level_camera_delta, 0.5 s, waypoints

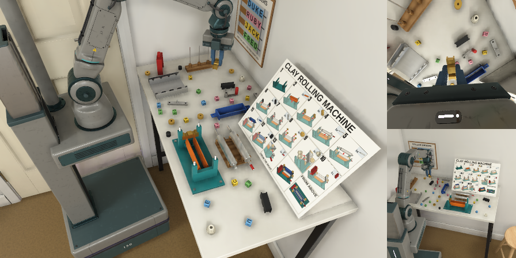R 94 641 1001, 0 100 1, 95 0 -31, 19. Camera 796, 0 72 70, 100 0 0

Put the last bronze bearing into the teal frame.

R476495310500542500481
